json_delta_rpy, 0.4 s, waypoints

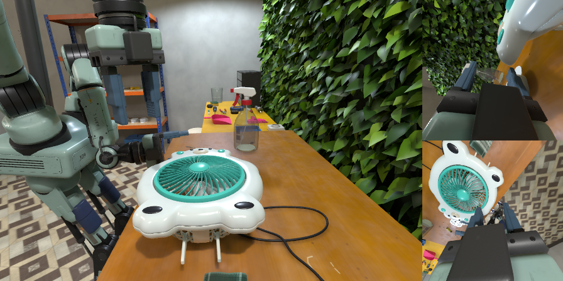R 391 -438 1038, 1 0 -100, -71 -71 0, 47. L 426 -164 872, 98 17 5, 7 -10 -99, 70. Camera 517 -788 1111, -2 94 -34, 100 1 -4

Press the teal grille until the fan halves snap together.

{"right": {"position": {"x": -21.5, "y": -16.3, "z": 9.1}, "rotation": {"roll": 0.1, "pitch": 0.4, "yaw": 0.0}, "grip": 0.75}, "left": {"position": {"x": -2.0, "y": 55.6, "z": 35.1}, "rotation": {"roll": 0.0, "pitch": 0.0, "yaw": 0.4}}}
